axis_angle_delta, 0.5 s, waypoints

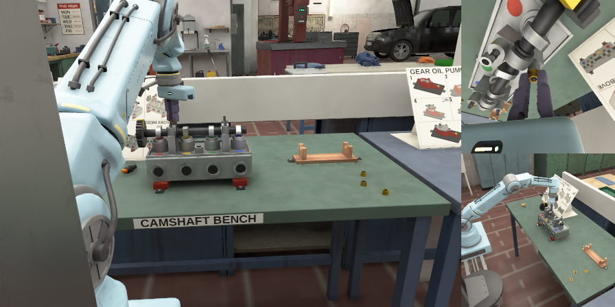R 721 -45 176, 0 0 -100, 64 77 0, 12. Base. Camera -208 -170 395, 94 -4 -34, -5 -100 -2

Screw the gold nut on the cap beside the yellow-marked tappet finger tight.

position: 0.2 -0.4 0.0; rotation: 0.00 0.01 -1.00 59.4; gripper: 0.7
base: 0.0 0.0 0.0
